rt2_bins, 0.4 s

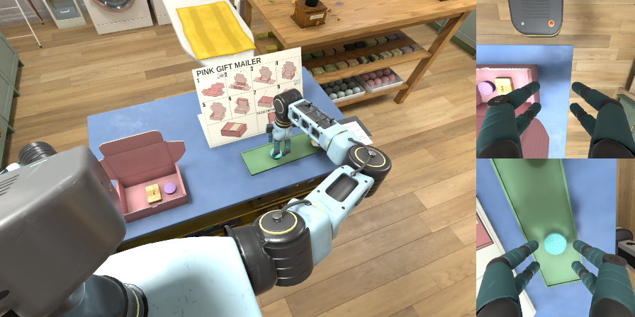R 468 -469 867, 0 0 -100, -97 23 0, 50, tips 19 -32 131, 19 33 131, -19 33 131, -19 -33 131. L 419 158 938, 0 0 -100, 1 100 0, 46, tips 19 31 131, 19 -31 131, -19 -31 131, -19 31 131. Base. Camera -8 -121 1627, 52 -21 -83, -35 -94 2

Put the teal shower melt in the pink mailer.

0 128 127 105 128 128 128 174 128 134 128 128 123 128 128 123 128 128 133 128 128 128 128 128 128 128 151 128 128 128 128 128 128 128 128 128 128 128 128 128 128 128
